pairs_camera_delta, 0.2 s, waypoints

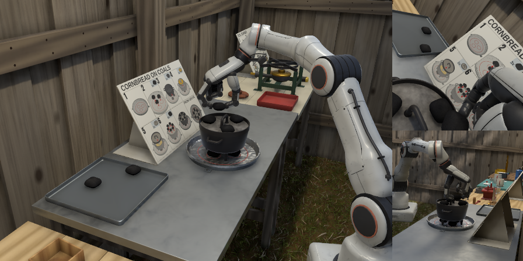R 82 -80 1340, -3 91 41, -99 2 -11, 23, tips 24 36 155, 24 98 156, 9 64 89, -14 60 80, -31 59 72. Base. Camera 638, 2 -91 -42

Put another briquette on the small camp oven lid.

position x=+12 y=+2 z=+10 rotation rx=+0.2 ry=+1.1 rz=+0.0 grip=-15 thumb thumb_x=+0 thumb_y=+4 thumb_z=-1 index index_x=+0 index_y=-4 index_z=-1 middle middle_x=+0 middle_y=-1 middle_z=+0 ring ring_x=+0 ring_y=+0 ring_z=+0 little little_x=+1 little_y=+0 little_z=+1 | base forward=+0 left=+0 turn_left=+0.0
